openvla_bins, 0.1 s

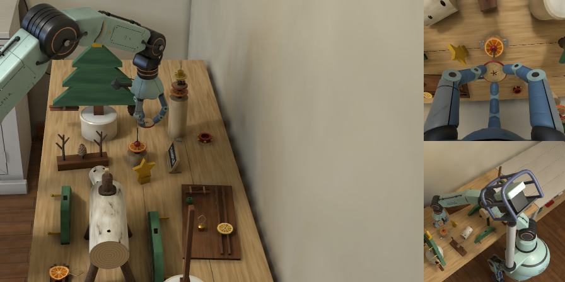R -193 -66 1821, -8 81 57, 42 -50 76, 35, tips 0 -24 145, 23 12 145, -22 13 145. Base. Camera 1147, 8 -82 -57

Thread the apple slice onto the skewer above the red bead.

127 128 128 128 128 128 37 128 128 128 128 128 128 128 128 128 128 128 128
